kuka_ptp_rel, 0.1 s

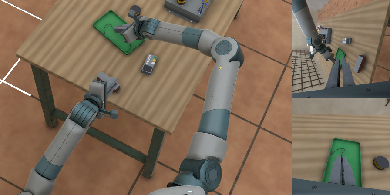R joints -52 108 26 83 -95 22 26, 693 -705 51, 69 -12 -71, -16 -99 0, 4. L joints 73 -11 -65 90 61 -59 115, 516 -403 205, 10 -84 -53, -32 47 -82, 7. Torso joints 592. Camera 82 297 1714, 18 -42 -89, -84 -53 9

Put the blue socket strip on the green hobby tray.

R: PTP_REL {A1 -1.30, A2 0.15, A3 0.52, A4 -1.22, A5 2.21, A6 -0.72, A7 -2.27}
R: GRIP(0.0)
L: GRIP(8.6)
